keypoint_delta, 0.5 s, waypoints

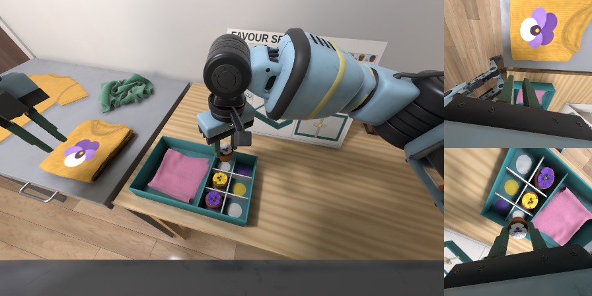R 9 332 247, 0 100 0, -87 0 -50, 40. L -356 263 213, 15 99 -7, 43 0 90, 20. Base. Head 0 53. Camera 434, 0 80 60, 100 0 0

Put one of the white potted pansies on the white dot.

R502541499489501496506500505 B500500500
